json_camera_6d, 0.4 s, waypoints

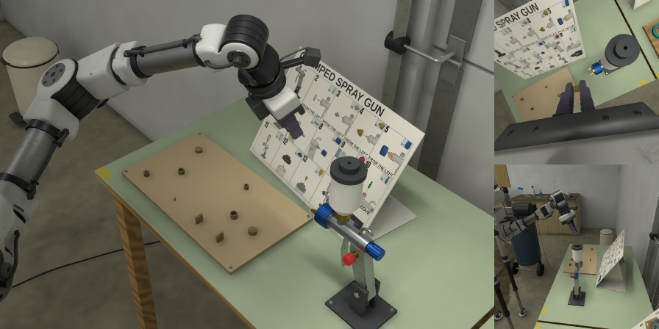R 82 -66 1117, 39 54 75, 44 60 -67, 12. Base. Camera 1030, -1 -76 -65
{"arm": {"position": [0.082, -0.066, 1.117], "rotation": [0.809, -0.587, 0.009, 0.443, 0.599, -0.667], "gripper": 0.012}, "base": [0.000, 0.000, 0.000]}

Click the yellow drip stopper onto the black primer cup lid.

{"arm": {"position": [0.142, -0.042, 1.046], "rotation": [0.841, -0.536, -0.072, 0.330, 0.615, -0.716], "gripper": 0.000}, "base": [0.000, 0.000, 0.000]}
